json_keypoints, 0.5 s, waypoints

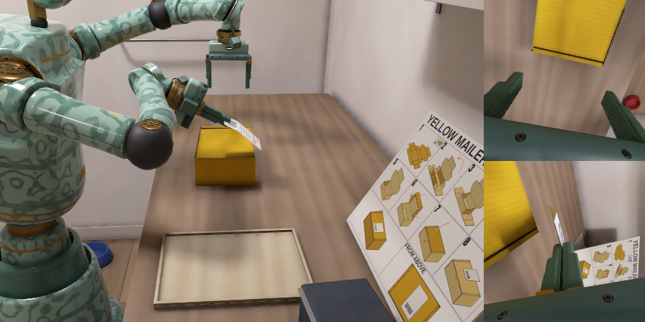R 540 -83 180, 89 -7 -46, 46 -2 89, 0. L 567 157 213, -1 1 -100, -100 8 1, 100. Base. Camera 473 -1164 542, 9 91 -40, 100 -10 1
{"right": {"points": [434.1, -74.0, 234.8, 535.8, -82.6, 170.8, 545.1, -83.1, 188.9]}, "left": {"points": [567.5, 155.2, 332.5, 506.8, 161.4, 213.1, 626.2, 152.0, 212.0]}, "base": [0.0, 0.0, 0.000]}

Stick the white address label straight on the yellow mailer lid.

{"right": {"points": [412.0, 17.1, 218.2, 514.5, 8.4, 155.6, 523.4, 8.0, 173.5]}, "left": {"points": [567.6, 155.3, 332.7, 506.9, 161.4, 213.3, 626.3, 152.0, 212.1]}}
